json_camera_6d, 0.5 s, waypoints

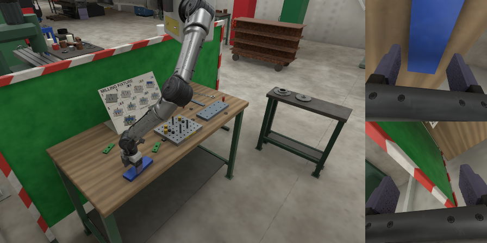R -507 -546 1127, 1 82 57, 38 52 -76, 94. L -247 227 1101, 1 82 57, 83 31 -47, 72. Base. Camera 1739, -1 -82 -57
{"right": {"position": [-0.507, -0.546, 1.127], "rotation": [0.927, -0.218, 0.306, 0.376, 0.524, -0.764], "gripper": 0.094}, "left": {"position": [-0.247, 0.227, 1.101], "rotation": [0.562, -0.472, 0.679, 0.827, 0.315, -0.466], "gripper": 0.072}, "base": [0.000, 0.000, 0.000]}

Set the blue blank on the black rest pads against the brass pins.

{"right": {"position": [-0.507, -0.546, 1.127], "rotation": [0.927, -0.218, 0.306, 0.376, 0.525, -0.764], "gripper": 0.094}, "left": {"position": [-0.246, 0.250, 1.119], "rotation": [0.570, -0.470, 0.674, 0.822, 0.320, -0.472], "gripper": 0.072}, "base": [0.000, 0.000, 0.000]}
